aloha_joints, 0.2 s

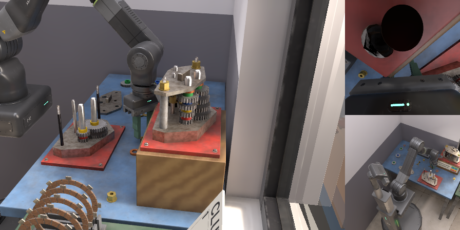R joints 8 50 85 0 46 32, 562 -141 37, 0 0 -100, -64 -77 0, 36. Torso joints 472. Base. Camera 748 -1104 566, -10 90 -44, 99 12 3
[0.148, 0.865, 1.484, -0.003, 0.795, 0.552, 0.33, 0.472, 0.000, 0.000, 0.000]

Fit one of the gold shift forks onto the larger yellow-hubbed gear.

[0.149, 0.869, 1.486, -0.003, 0.788, 0.551, 0.33, 0.472, 0.000, 0.000, -0.001]
